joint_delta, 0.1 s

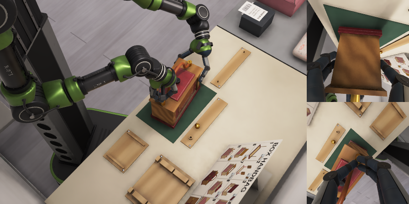R joints -37 -12 108 -13 -58 -159, 392 -17 977, 0 0 -100, -95 -32 0, 0, tips 0 -9 146, 12 6 145, -12 6 145. L joints 23 14 42 69 -72 126, 453 179 872, -26 -77 -59, 95 -32 0, 95, tips 0 57 145, 12 -56 147, -12 -55 147. Torso joints 836. Base. Camera 551 -637 2039, -15 48 -86, 97 24 -4

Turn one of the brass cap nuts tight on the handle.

R449531467310359854500t500500500i500501500m500500500 L500501498500500499485t500494500i500506500m500504501 B500500500
